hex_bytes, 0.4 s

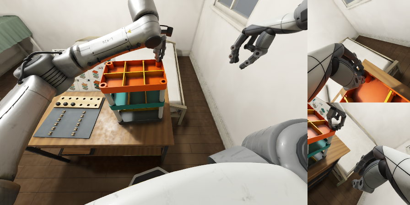R 290 207 339, -1 100 1, -28 -1 96, 19, tips 16 33 134, 26 68 135, 6 68 136, -10 43 71. L 25 289 509, 0 100 3, -38 3 -92, 16, tips 16 -35 134, 26 -68 135, 6 -66 135, -11 -47 60. Base. Head -17 52. Camera 627, 0 79 62, 100 0 0

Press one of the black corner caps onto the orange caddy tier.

8017FB7FE800800800D0E800800800800800800800800800800800800807801856800800800FDF8277F37F28087DB80D80480F7F3800800800800800800800800
